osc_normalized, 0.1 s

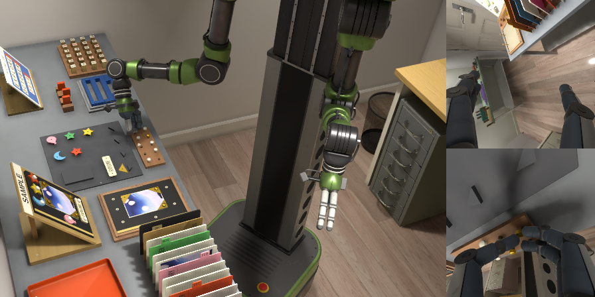R 247 -442 11, -16 26 -95, -84 -55 -1, 2, tips 0 -10 129, 12 11 131, -12 7 130. L 405 374 260, 69 32 -65, -59 -28 -76, 126, tips 0 75 145, 12 -74 147, -12 -74 147. Base. Camera 1414 688 1434, -62 -40 -68, -60 80 8

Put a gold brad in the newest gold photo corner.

[0.000, -0.001, 0.010, 0.000, 0.000, 0.000, 1.00, 0.000, 0.000, 0.000, 0.000, -0.007, -0.006, 0.000, 0.000, 0.000, 0.000, 0.000, 0.000, 0.000, 0.000, 0.000, -1.00, 0.000, 0.000, 0.000, 0.000, 0.000, 0.000, 0.000, 0.000, 0.000, 0.000, 0.000, 0.000]
